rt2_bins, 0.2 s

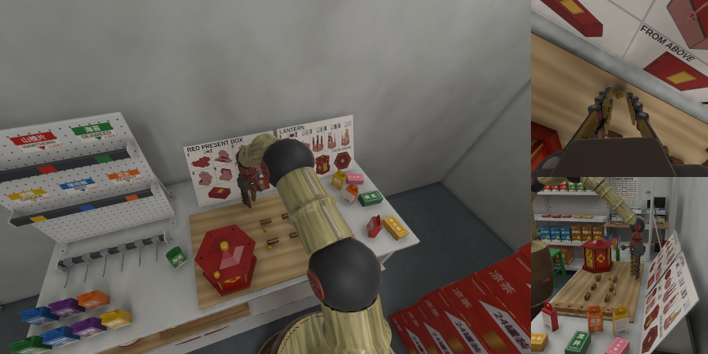R 699 185 54, 0 0 -100, 66 -75 0, 29. Camera 58 186 945, 66 -7 -75, -11 -99 0

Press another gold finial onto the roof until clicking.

0 128 128 118 128 128 128 200
